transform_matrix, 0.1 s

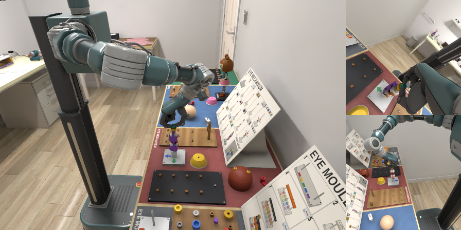R 406 -198 148, -1 0 -100, -98 -21 1, 3, tips 18 34 106, 19 59 108, 6 45 63, -10 43 56, -22 42 51. Base. Camera 473 -872 615, -8 85 -52, 100 8 -4
matrix: 0.206 -0.978 -0.007 0.406 -0.978 -0.206 0.001 -0.198 -0.003 0.006 -1.000 0.148; gripper: 0.003; thumb: 0.018 0.034 0.106; index: 0.019 0.059 0.108; middle: 0.006 0.045 0.063; ring: -0.010 0.043 0.056; little: -0.022 0.042 0.051
base: 0.000 0.000 0.000

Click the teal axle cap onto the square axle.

matrix: 0.205 -0.979 -0.009 0.406 -0.979 -0.205 0.001 -0.199 -0.003 0.009 -1.000 0.141; gripper: 0.000; thumb: 0.021 0.055 0.094; index: 0.022 0.038 0.094; little: -0.021 0.042 0.051
